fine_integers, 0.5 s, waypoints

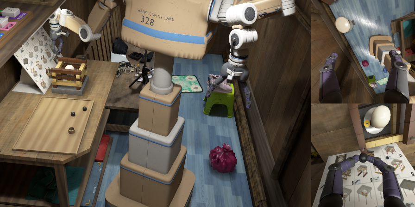R -28 -680 194, 0 1 -100, 100 8 0, 14, tips 0 -16 145, 0 15 145. L 400 393 467, 0 0 -100, 0 -100 0, 126, tips 0 75 146, 0 -74 147. Base. Camera 1413 493 1113, -77 -28 -57, -39 92 7
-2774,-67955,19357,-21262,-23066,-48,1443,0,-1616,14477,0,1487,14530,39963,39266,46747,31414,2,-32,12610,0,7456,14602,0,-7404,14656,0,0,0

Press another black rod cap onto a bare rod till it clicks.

-2894,-67156,19060,-21261,-23064,-51,0,0,707,13338,0,-1748,12759,39977,39264,46743,31408,0,-28,12610,0,7456,14602,0,-7404,14656,-9,-3,0
